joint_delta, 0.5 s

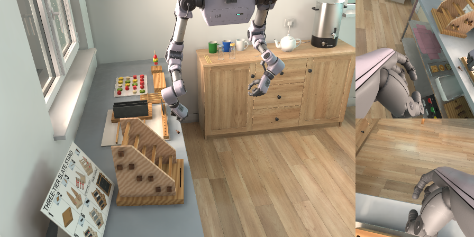R joints -14 15 93 34 -97 -69, 193 -327 86, -47 -28 -84, 14 91 -38, 11, tips 16 29 108, 22 64 110, 5 44 74, -11 40 66, -27 38 59. L joints -41 1 125 47 -71 10, 167 101 195, -36 -75 -56, -91 13 40, 11, tips 15 -28 108, 22 -65 109, 5 -44 74, -11 -40 66, -27 -38 59. Torso joints 678. Base. Camera 1939 -430 1083, -87 5 -50, 9 99 -6

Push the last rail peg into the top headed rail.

R582534372642529277500t500501499i500500500m500500500r500500500l500500500 L500500500500500500499t500500500i499501500m500500500r500500499l500500499 B500500500
